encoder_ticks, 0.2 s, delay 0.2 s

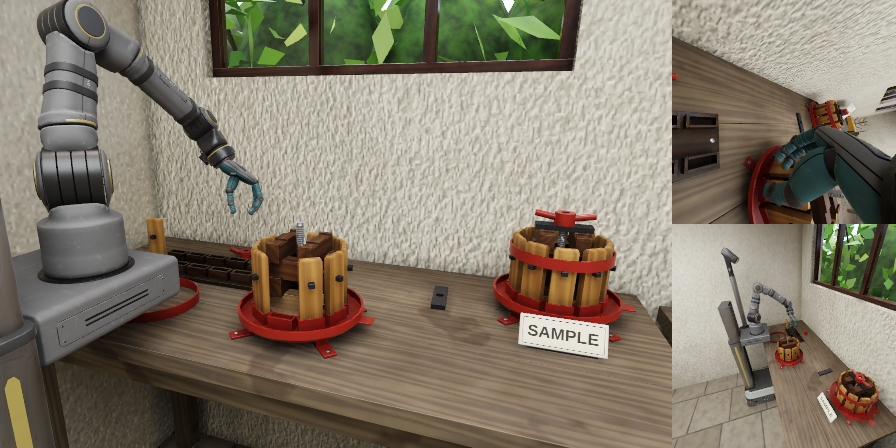R joints -49 17 -53 120 -30 48 69, 408 -92 205, -30 -8 -95, 53 -84 -10, 27, tips 12 19 105, 20 59 106, 5 59 106. Torso joints 583. Base. Camera -474 -676 444, 90 35 -26, 37 -93 0
1488,2238,1451,3414,1712,2590,2839,27,12,19,105,20,59,106,5,59,106,583,0,0,2048

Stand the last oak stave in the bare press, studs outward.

1365,2244,1568,3423,1680,2502,2861,27,12,19,105,20,59,106,5,59,105,583,0,0,2048
